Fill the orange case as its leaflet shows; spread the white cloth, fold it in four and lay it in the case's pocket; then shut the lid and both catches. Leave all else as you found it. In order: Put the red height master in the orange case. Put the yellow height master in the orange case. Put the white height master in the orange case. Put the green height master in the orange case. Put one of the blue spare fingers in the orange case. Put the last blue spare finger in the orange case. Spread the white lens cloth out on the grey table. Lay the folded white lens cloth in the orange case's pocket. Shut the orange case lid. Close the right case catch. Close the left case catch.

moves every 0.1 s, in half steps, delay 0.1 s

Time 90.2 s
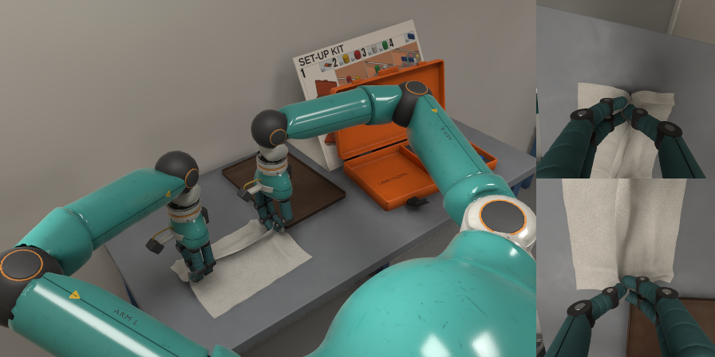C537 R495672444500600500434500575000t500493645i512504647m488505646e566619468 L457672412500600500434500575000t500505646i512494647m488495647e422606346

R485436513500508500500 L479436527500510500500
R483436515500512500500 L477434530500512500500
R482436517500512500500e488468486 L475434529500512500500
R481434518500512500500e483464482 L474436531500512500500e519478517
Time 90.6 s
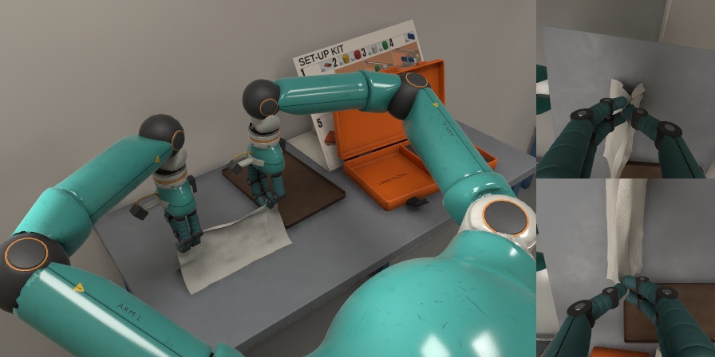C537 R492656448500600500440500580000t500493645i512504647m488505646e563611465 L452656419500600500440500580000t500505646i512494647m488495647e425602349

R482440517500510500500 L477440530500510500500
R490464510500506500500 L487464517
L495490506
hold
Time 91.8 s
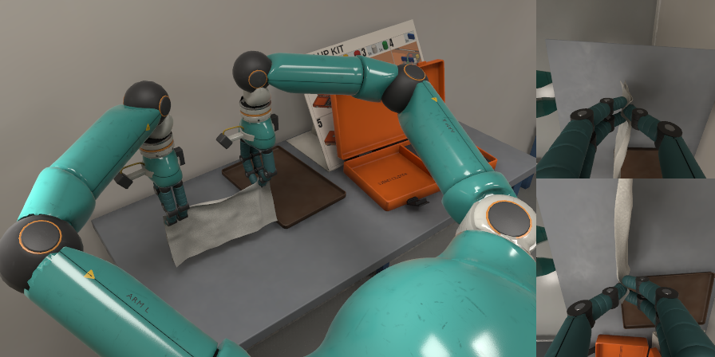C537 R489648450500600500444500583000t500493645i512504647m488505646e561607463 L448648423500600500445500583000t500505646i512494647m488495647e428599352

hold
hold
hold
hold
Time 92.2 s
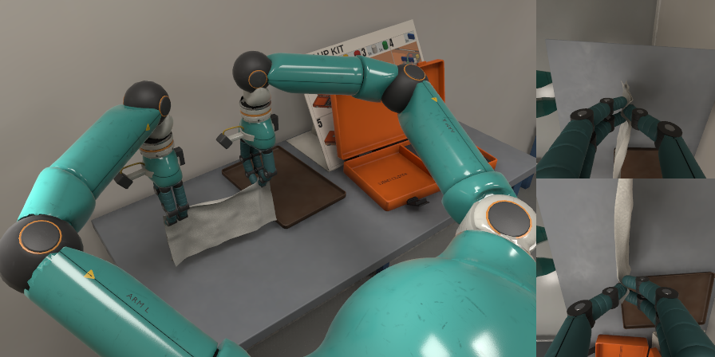C537 R489648450500600500444500583000t500493645i512504647m488505646e561607463 L448648424500600500445500583000t500505646i512494647m488495647e428599352

R504536495 L504536495
R508568486 L508568486
R523566467 L521568466
R537548445 L537548445
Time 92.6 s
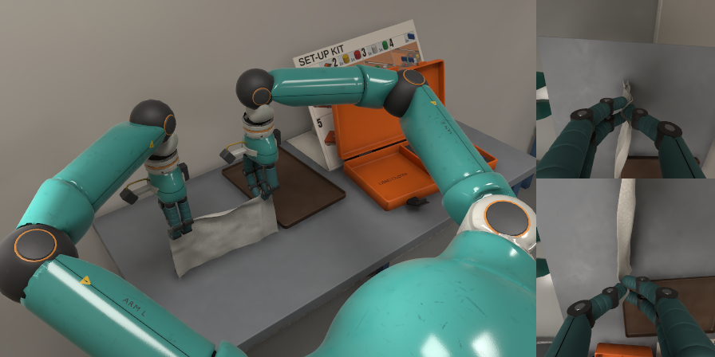C537 R491657448500600500444500583000t500493645i512504647m488505646e562611465 L450657421500600500445500583000t500505646i512494647m488495647e426602351

R547538433e527502508 L547536433
R549534429 L548534431
R544540436 L543542437e489502469
R538550444 L537550445e493504480
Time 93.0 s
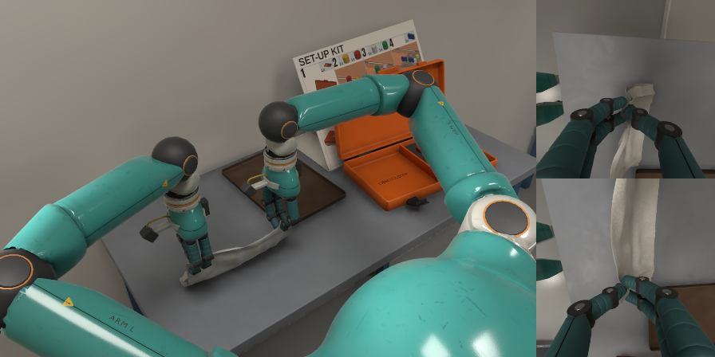C537 R501666433499600500444499583000t500493645i512504647m488505646e567612466 L460666406500600500445500583000t500505646i512494647m488495647e422603343

R535552451 L533552450
R531550456 L530550455500500500500
R525544461 L525544461
R522534469 L520536470
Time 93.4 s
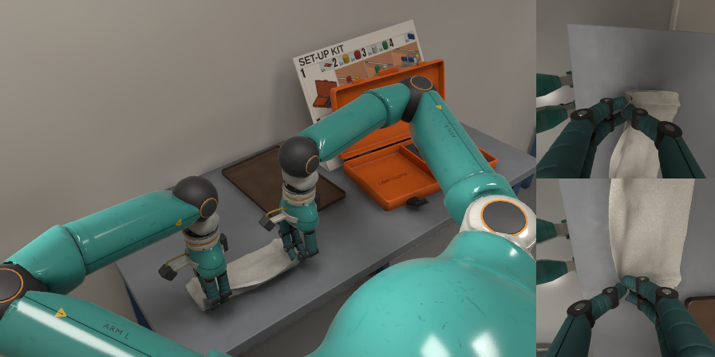C537 R508677422500600500444500583000t500493645i512504647m488505646e568616468 L467677396500600500445500583000t500505646i512494647m488495647e420605339

R513520483 L511520483
hold
L500500500
hold
hold
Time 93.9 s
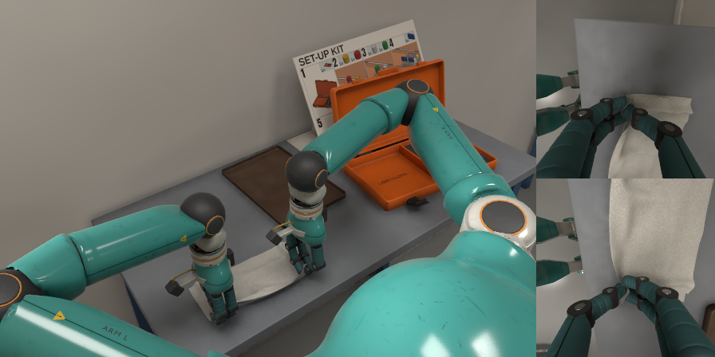C537 R510681419500600500444500583000t500493645i512504647m488505646e567618468 L469680392500600500445500583000t500505646i512494647m488495647e419607338

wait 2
Lm500524486
Rt500522486i500483490m500484491 Lt500477485i500518490m500517490
Rt500505496i500498497m500498497 Lt500495494i500503496m500502496
Rt500492500i500510500m500509500 Lt500509499i500492499m500491499
Rt500489500i500512500m500511500 Lt500512500i500490500m500489500
Rt500488501i500512501m500511501 Lt500512502i500489502m500488502
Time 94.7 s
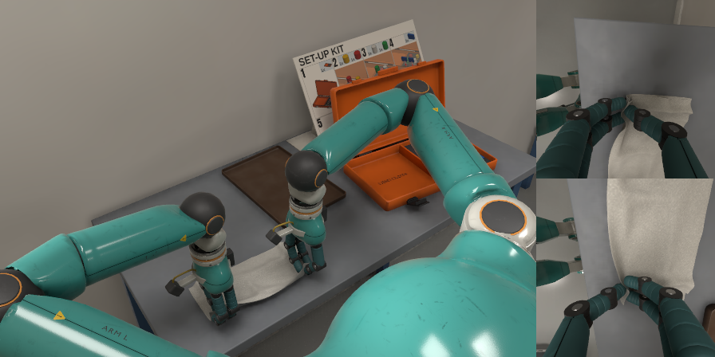C537 R510681419500600500444500583001t500490645i512508646m488509646e567618468 L469680392500600500445500583001t500509644i512491645m488491645e419607338

Rt500495501i500506501m500506501 Lt500506501i500495501m500494501
Ri500502500m500502500 Lt500501500m500499500
R498496499t500497500i500504500m500504500 L500494500
R493468500501498498500t500491500i500510500m500510500 L497462500
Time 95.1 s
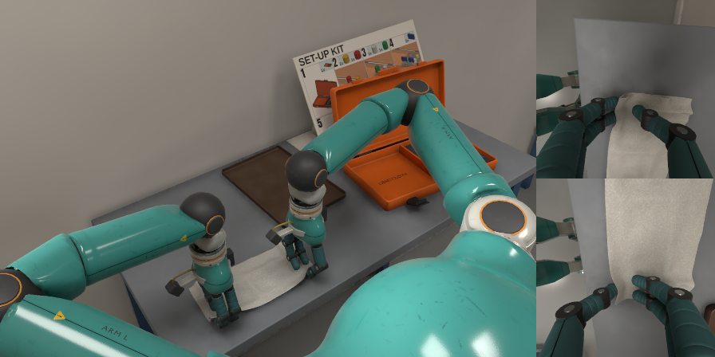C537 R510680419500600500444500583017t500482646i512516647m488517646e567618468 L469680392500600500445500583017t500518645i512484647m488484647e419607338

R487440500501492498500t500491500i500509500m500509500 L493424500
R481448498500472500500 L471416498e507470465
R477472497500454500500 L446428501
R470486500500444500500 L425448503
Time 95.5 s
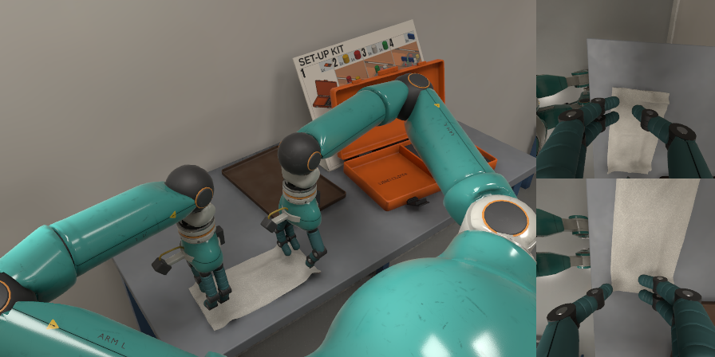C537 R506670419500600500429500570035t500473646i512526647m488526646e564614466 L463664393500600501445500583016t500517645i512484647m488484646e420602331

R466492499500442500500e469504491 L415466503
R464494498500444500500e467504490 L440484502
R464492498502444501500e470508492
R466494499500442500500e469510491
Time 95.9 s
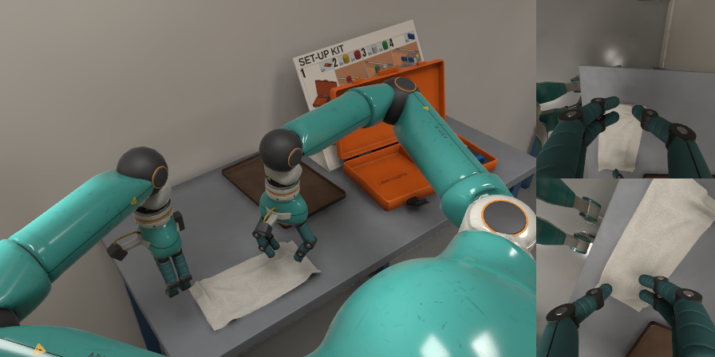C537 R499669419500600500408500539036t500473646i512526647m488526646e559615465 L450659393500600500445500583016t500517645i512484647m488484646e419603325

R466494499500442500500e470506490
R463494499499444502500e473504489 L500500500
R463494499502444501500
R464492498502442501500
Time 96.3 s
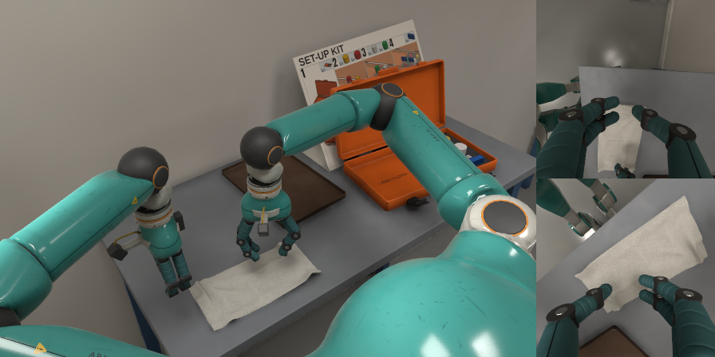C537 R491667419500600500400500496036t500473646i512526647m488526646e552616463 L451659393500600500445500583016t500517645i512484647m488484646e419603325

R464492498500442500500
R464494498500442500500
R466496499500446500500
R478496499499466502500
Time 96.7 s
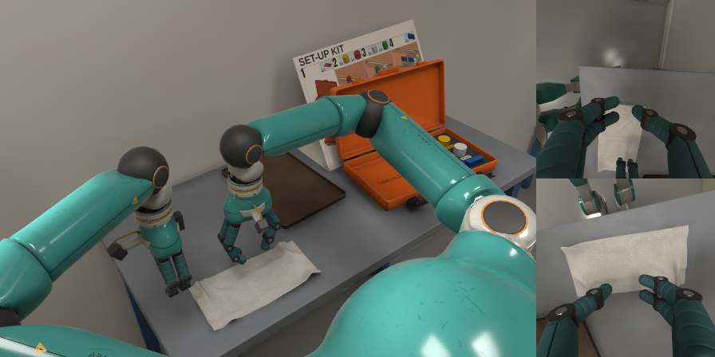C537 R483666418500600500412500453036t500473646i512526647m488526646e545618460 L451659393500600500445500583016t500517645i512484647m488484646e419603325

R493498500500488503500
R500500500502498501500
hold
R501504498
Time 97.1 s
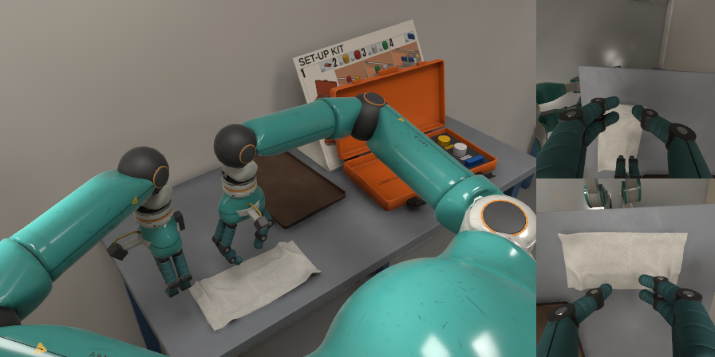C537 R481665418500600500417500444036t500473646i512526647m488526646e543619459 L451659393500600500445500583016t500517645i512484647m488484646e419603325

R506526492500504500500
R512552484500506500500
R513562483500506500500e501524508
R511558486500506500500
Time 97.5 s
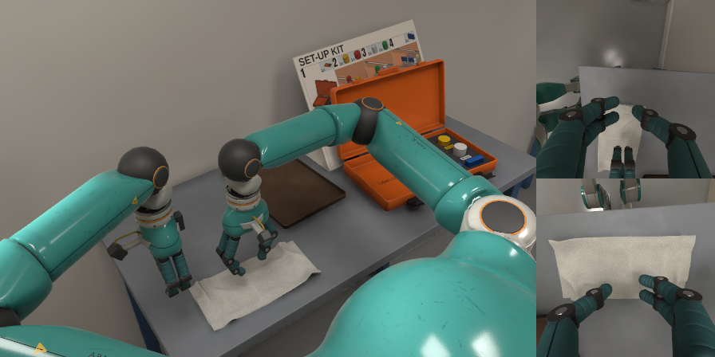C537 R483673416500600500415500447036t500473646i512526647m488526646e543622459 L451659393500600500445500583016t500517645i512484647m488484646e419603325

R506546492
R502536497
R500520500
hold
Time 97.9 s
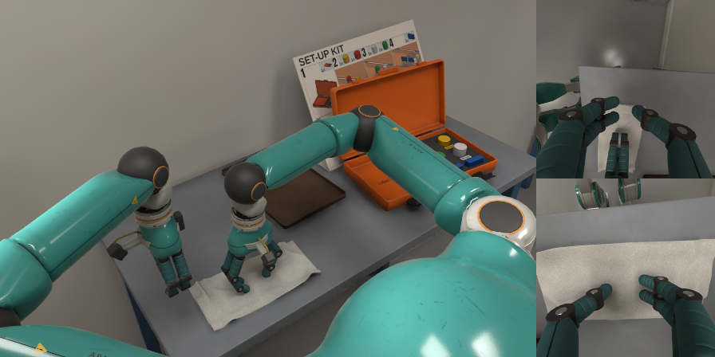C537 R484682414500600500414500449036t500473645i512526646m488526646e543627460 L451659393500600500445500583016t500517645i512484647m488484646e419603325

hold
Rt500503500i500497500m500497500
Rt500505500i500496500m500496500
Ri500496500m500496500
Rt500505500i500496500m500496500
Rt500504500i500496500m500496500
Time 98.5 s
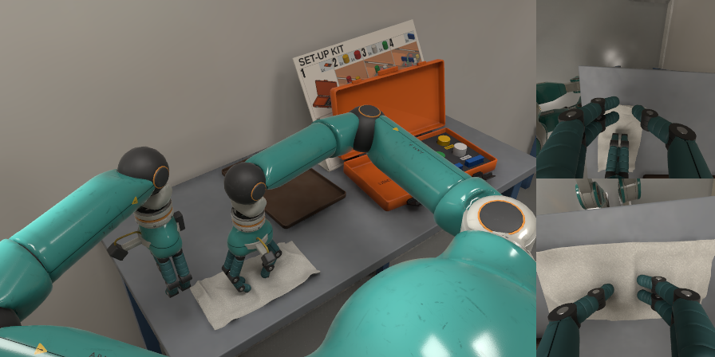C537 R484682414500600501414500449029t500476645i512523646m488523646e543627460 L451659393500600500445500583016t500517645i512484647m488484646e419603325

Rt500504500i500496500m500496500
Rt500504500i500496500m500496500
Rt500504501i500496501m500496501
Rt500503501m500496501
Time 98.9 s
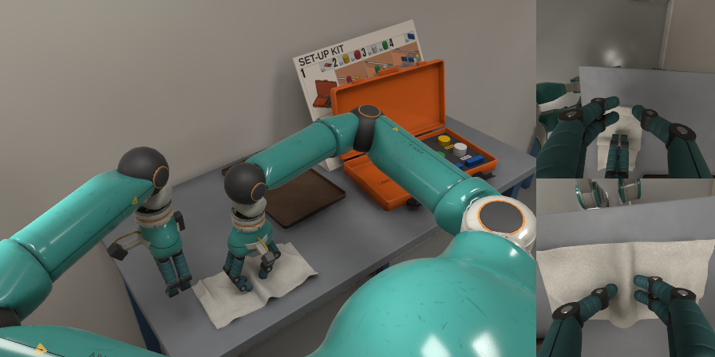C537 R484682414500600500414500449020t500481645i512518646m488518646e543627460 L451659393500600500445500583016t500517645i512484647m488484646e419603325

Rt500504500i500496500m500496500
Rt500505500i500495500m500495500
R502508501i500495500m500495500
Rt500504500i500496500m500496500
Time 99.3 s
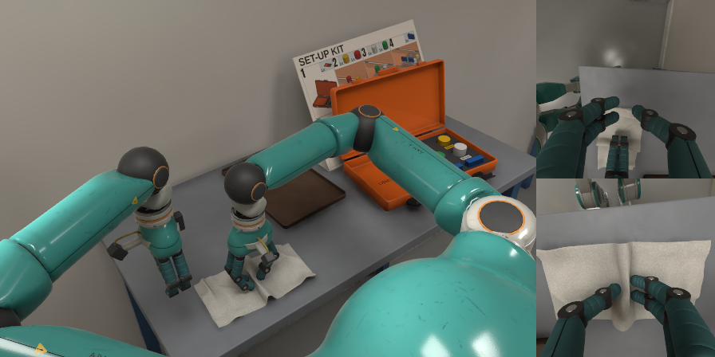C537 R484682414500600500414500448010t500486645i512513646m488513646e543627460 L451659393500600500445500583016t500517645i512484647m488484646e419603325

Rt500504500i500496500m500496500
Ri500496501m500496501
Rt500503501i500496501m500496501
Rt500503500i500496500m500496500
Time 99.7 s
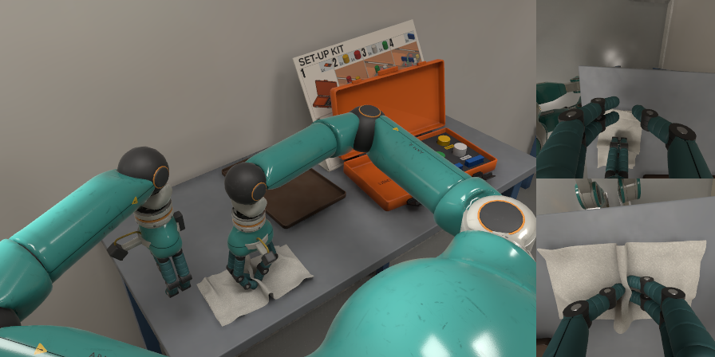C537 R484682414499600500414500449000t500491645i512508646m488508646e543627460 L451659393500600500445500583016t500517645i512484647m488484646e419603325

Rt500504500i500495500m500495500
Rt500499500i500494500m500494500
Ri500499500m500494500
Rt500512495i500491496m500491496
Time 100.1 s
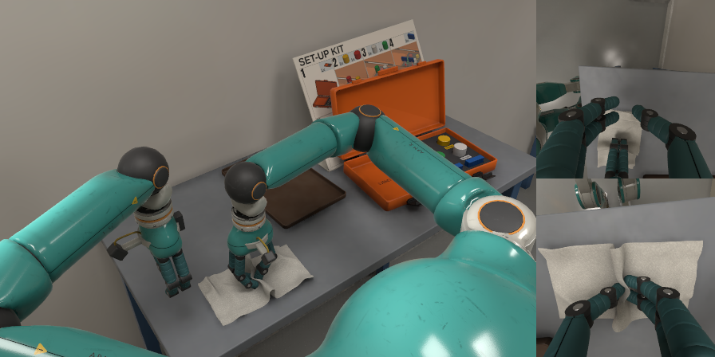C537 R484681414499600500414499449000t500490646i512505648m488505648e543627460 L451659393500600500445500583016t500517645i512484647m488484646e419603325

Rt500524488i500484491m500484491
R502506501t500532480i500476486m500477486
R502478501m500477486
R502444501t500530481i500477487
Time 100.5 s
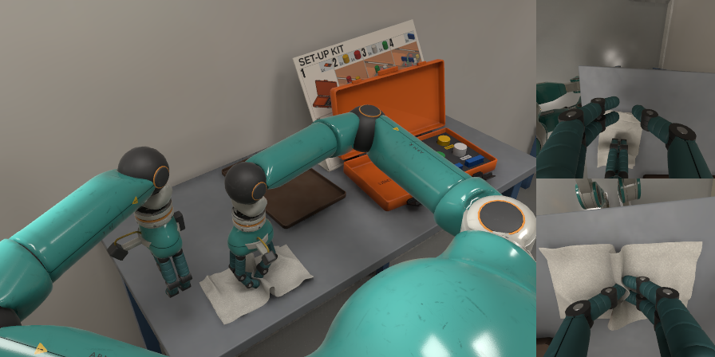C537 R484681414500600500414500449000t500492645i512504647m488504647e543627460 L451659393500600500445500583016t500517645i512484647m488484646e419603325

R503422502
R508420506
R516416515e521450499
R525412524
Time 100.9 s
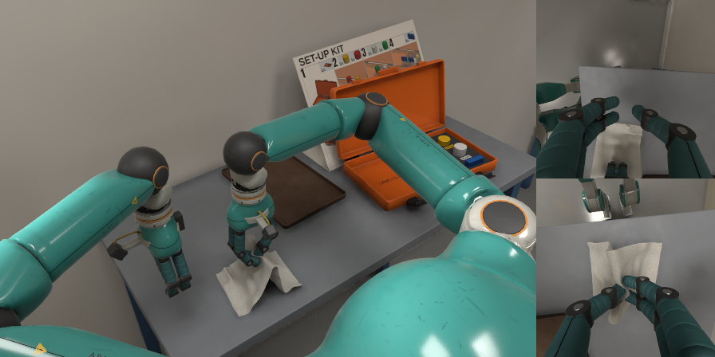C537 R486665415500600500414500448000t500492645i512504647m488503647e544620459 L451659393500600500445500583016t500517645i512484647m488484646e419603325

R531412529e540446503
R534418531e546440500
R523448520e530460498
R508482506
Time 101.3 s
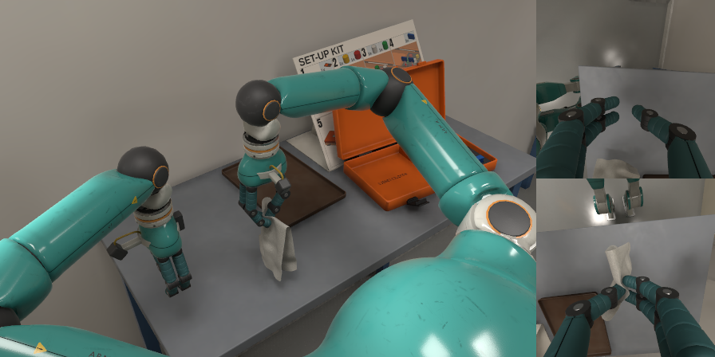C537 R492646422499600500414499449000t500492645i512504647m488503647e553607460 L451659393500600500445500583016t500517645i512484647m488484646e419603325

hold
R499500502
hold
hold
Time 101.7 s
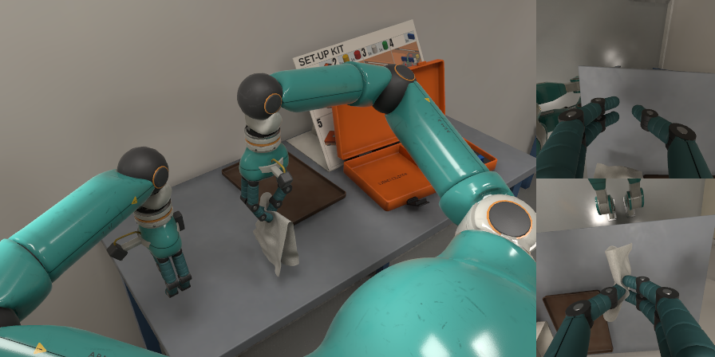C537 R493645422500600500414500449000t500492645i512504647m488503647e554606460 L451659393500600500445500583016t500517645i512484647m488484646e419603325

hold
hold
hold
hold
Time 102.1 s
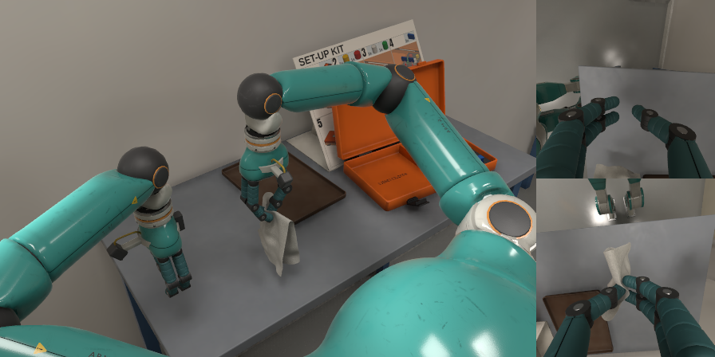C537 R493645422500600500414500449000t500492645i512504647m488503647e554606460 L451659393500600500445500583016t500517645i512484647m488484646e419603325

hold
hold
hold
hold
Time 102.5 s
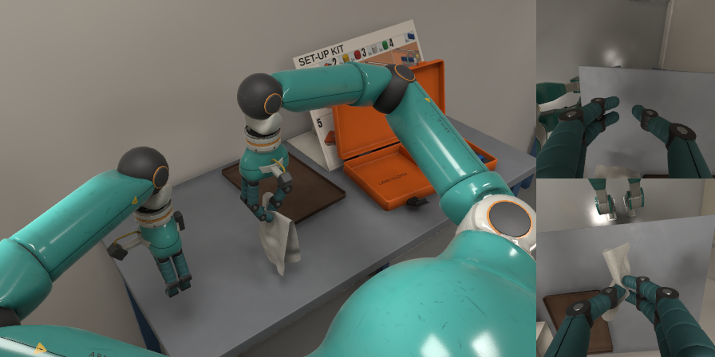C537 R493645422500600500414500449000t500492645i512504647m488503647e554606460 L451659393500600500445500583016t500517645i512484647m488484646e419603325

hold
hold
hold
hold
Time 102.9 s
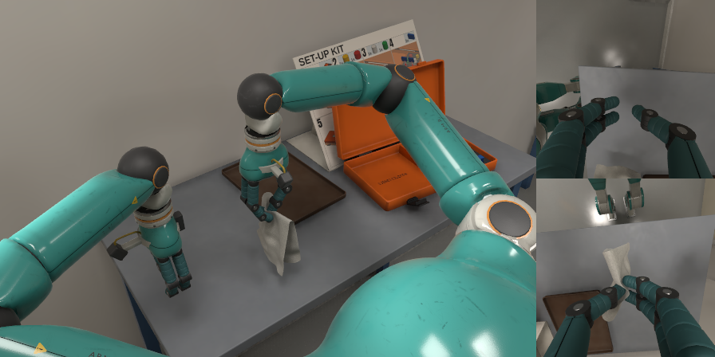C537 R493645422500600500414500449000t500492645i512504647m488503647e554606460 L451659393500600500445500583016t500517645i512484647m488484646e419603325

R529502535500502500500
R558504569
R569506581500504500500
R568506580500504500500e590510524
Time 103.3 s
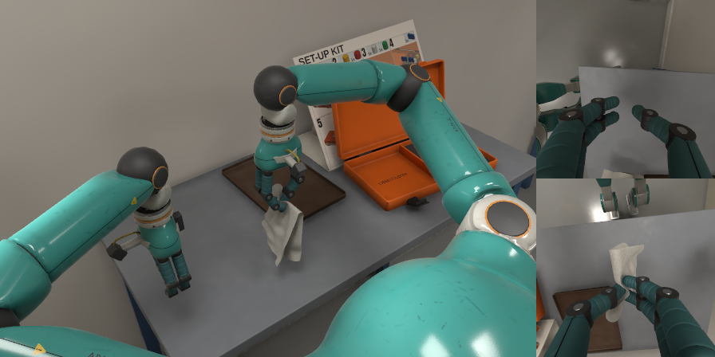C537 R501646432500600500414500450000t500492645i512504647m488503647e562607464 L451659393500600500445500583016t500517645i512484647m488484646e419603325

R566504578500504500500
R566504578
R566504581500504500500
R566504581
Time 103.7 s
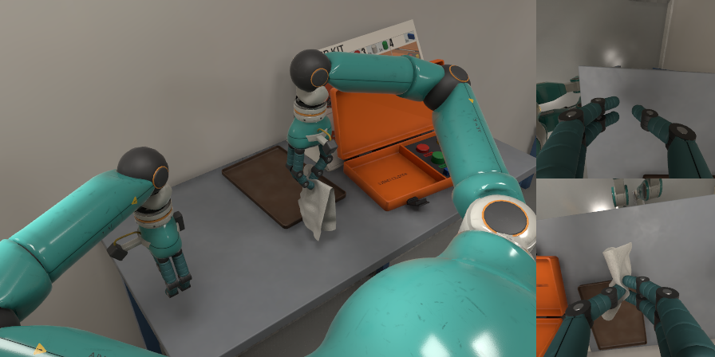C537 R516647449499600500412499452000t500492645i512504647m488503647e582611468 L451659393500600500445500583016t500517645i512484647m488484646e419603325

R566504578501504498500
R566504578501504498500e570506491
R566506578501504498500e568502487
R567508577500504500500
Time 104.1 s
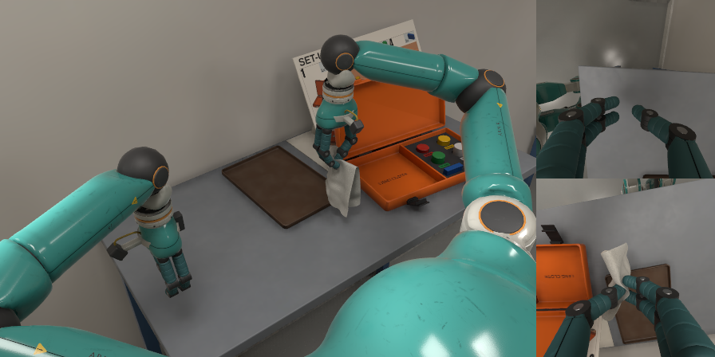C537 R531648467500600500411500455000t500492645i512504647m488503647e600614467 L451659393500600500445500583016t500517645i512484647m488484646e419603325

R572516570
R578524560501502498500
R581530549
R581536542
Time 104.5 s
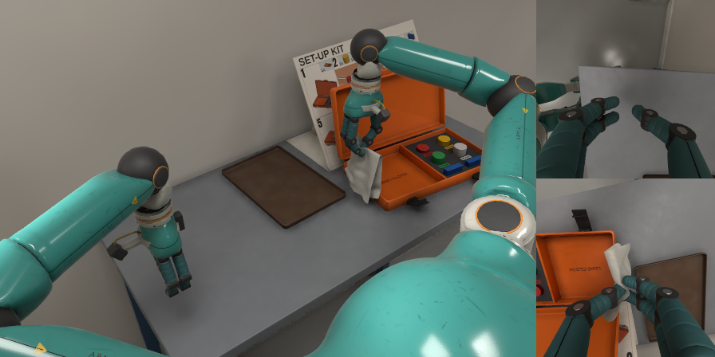C537 R548652481500600500410500457000t500492645i512504647m488503647e615616463 L451659393500600500445500583016t500517645i512484647m488484646e419603325

R578540540
R572544538
R566548533
R559554528
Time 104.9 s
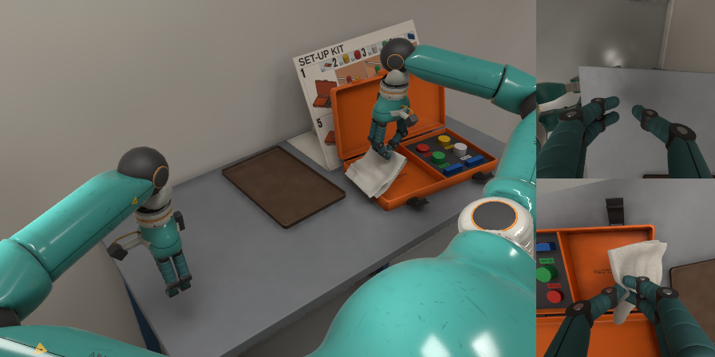C537 R565662490500600500410500457000t500492645i512504647m488503647e628617456 L451659393500600500445500583016t500517645i512484647m488484646e419603325

R553556526502500501500
R547554524
R535552520
R525546514
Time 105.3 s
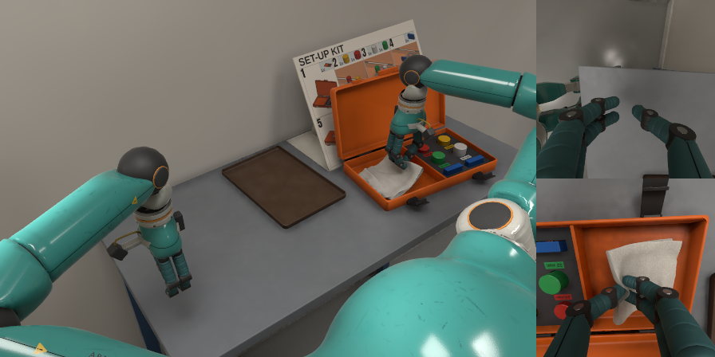C537 R576674495500600500410500456000t500492645i512504647m488503647e636617451 L451659393500600500445500583016t500517645i512484647m488484646e419603325

R515528507
hold
hold
hold
Rt500527483i500480488m500480488
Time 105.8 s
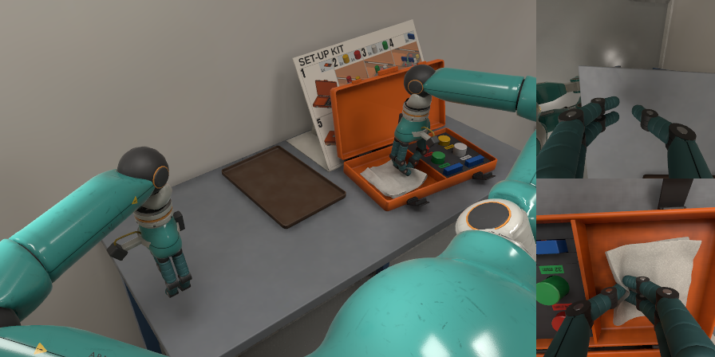C537 R579679496500600500410500456000t500492645i512504647m488503647e637617449 L451659393500600500445500583016t500517645i512484647m488484646e419603325

Rt500514492i500492494m500492494
Rt500498499i500506499m500506499
Rt500492500i500510500m500511500
Rt500490501i500511501m500511501
Ri500507501
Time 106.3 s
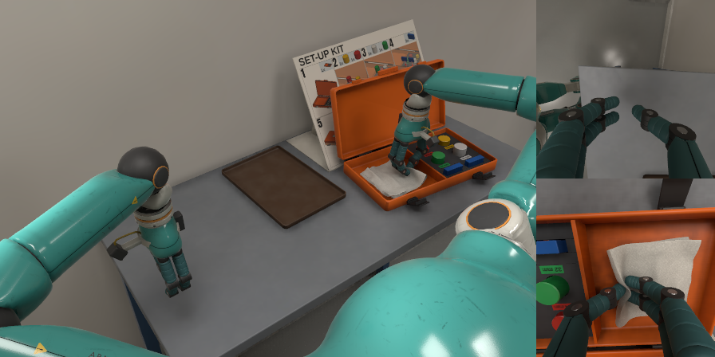C537 R579679496500600500410500456001t500490644i512509646m488509646e637617449 L451659393500600500445500583016t500517645i512484647m488484646e419603325

Rt500498500m500503500
hold
R500488503500514500500t500501500i500499500m500499500
R501468506500540500500
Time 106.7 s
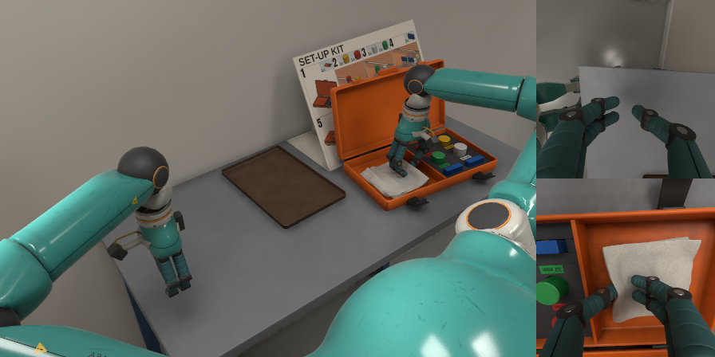C537 R579679496500600500410500456015t500484645i512516647m488516646e637617449 L451659393500600500445500583016t500517645i512484647m488484646e419603325

R501466506499556502500
R502482504497562500500
R502494501498562499500
R502500501500562500500
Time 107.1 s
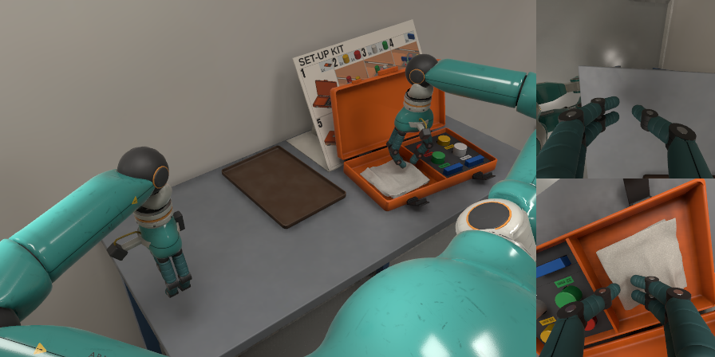C537 R579673497500600500400500493013t500484645i512515646m488515647e637617450 L451659393500600500445500583016t500517645i512484647m488484646e419603325

R503500502500562500500
R503500502500562500500
R502500501500560500500
R503500500500560500500
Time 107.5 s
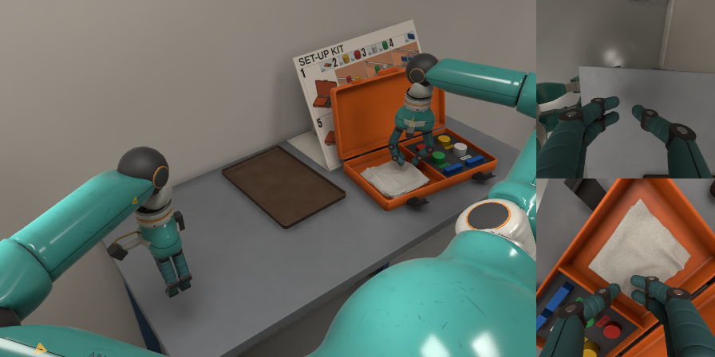C537 R580673498500600500408500539013t500484645i512515646m488515647e637616449 L451659393500600500445500583016t500517645i512484647m488484646e419603325

R503504500498562499500
R503506502497560500500
R503518502499554502500
R502536501500548500500
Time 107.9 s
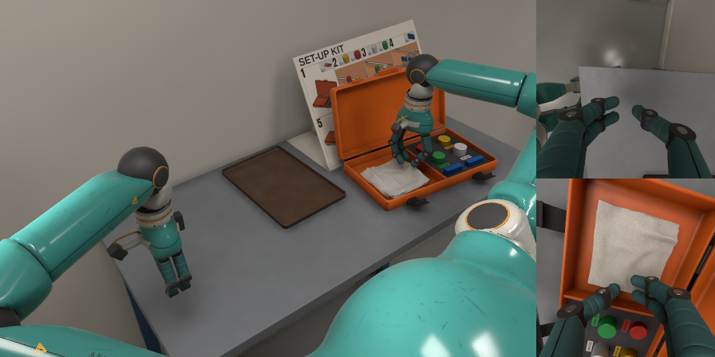C537 R580674498500600500435500576013t500484645i512515646m488515647e637616449 L451659393500600500445500583016t500517645i512484647m488484646e419603325

R500536500500534500500t500491500i500509500m500508500
R500518500500514500500t500487500i500513500m500513500
Rm500512500
R500500500m500509500
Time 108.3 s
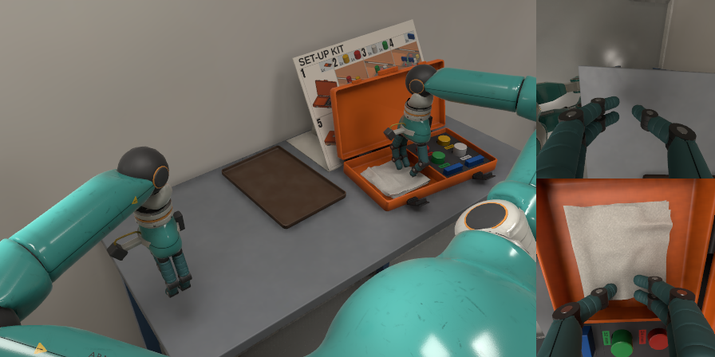C537 R581680498500600500457500590027t500477645i512521647m488521647e637617449 L451659393500600500445500583016t500517645i512484647m488484646e419603325

Ri500503500m500504500
Rm500501500
hold
hold
R500454500502500501500
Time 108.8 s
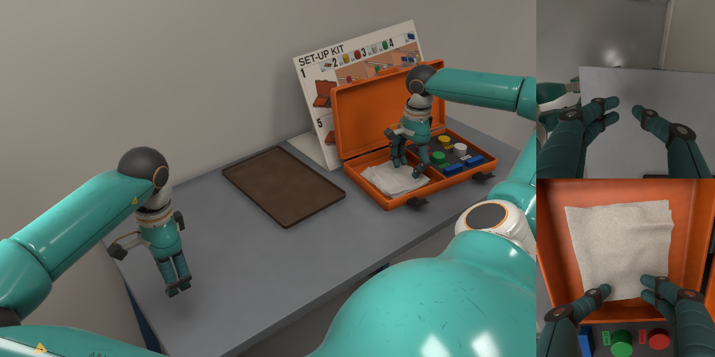C537 R581680498500600500456500590039t500471645i512528647m488528647e637617449 L451659393500600500445500583016t500517645i512484647m488484646e419603325

R500410503504500501500
R502394507509500504500
R504396511515500507500
R503398520518500509500
